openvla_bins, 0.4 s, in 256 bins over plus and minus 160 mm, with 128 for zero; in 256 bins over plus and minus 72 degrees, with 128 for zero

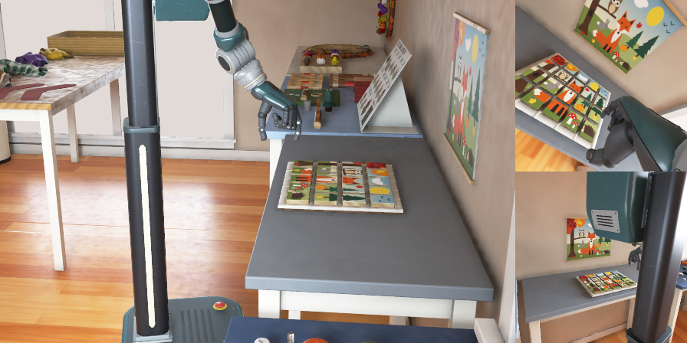R 54 -86 1644, 0 95 31, 99 4 -13, 41, tips 15 8 124, 15 86 125, 7 43 74, -10 40 66, -22 39 60. Base. Camera 589, 0 -95 -31

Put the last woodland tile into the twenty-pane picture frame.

done
